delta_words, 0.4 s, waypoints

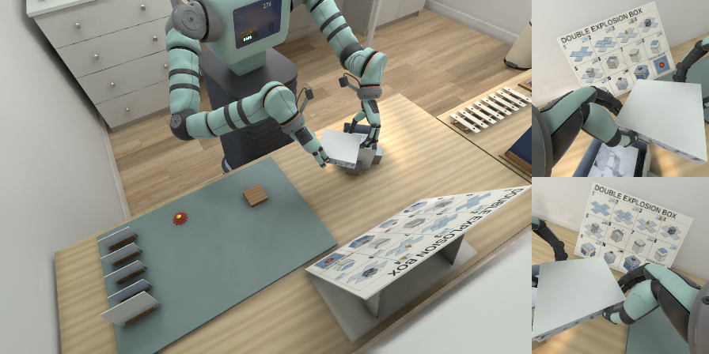R 116 593 512, 41 89 20, 36 5 -93, 40, tips 13 13 104, 18 66 106, 3 66 105. L 227 594 567, -40 89 -20, -52 -5 85, 40, tips 13 -13 104, 18 -65 105, 3 -66 105. Base. Camera 740, -5 80 60, 100 7 0

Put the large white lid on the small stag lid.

R right 2 away 1 tipaway 0 close 15t504504500i500496499m500501499 L left 1 tipaway 0 close 15t503497500i501504500m500500500 B495517510
